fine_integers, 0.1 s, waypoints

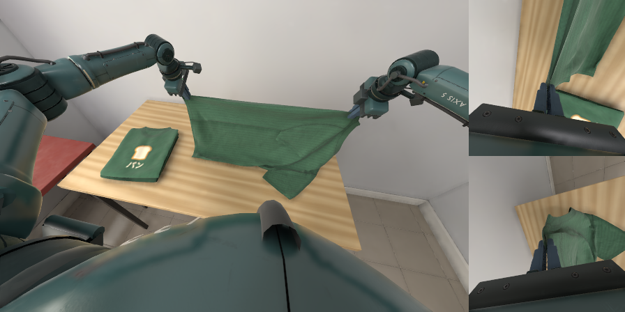R 656 -297 293, 45 1 -89, -89 -1 -45, 5. L 656 332 291, 44 1 -90, -90 -2 -44, 4. Base. Head 12 50. Camera 105 16 624, 63 13 -77, 21 -98 0
65602,-29745,29310,-19723,19448,-4646,454,65616,33171,29102,-19815,19450,-4549,382,0,0,0,2099,8722

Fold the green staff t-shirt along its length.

67145,-29713,28363,-19667,19381,-4798,578,67121,33250,28223,-19839,19472,-4748,0,-34,11,0,2077,8693
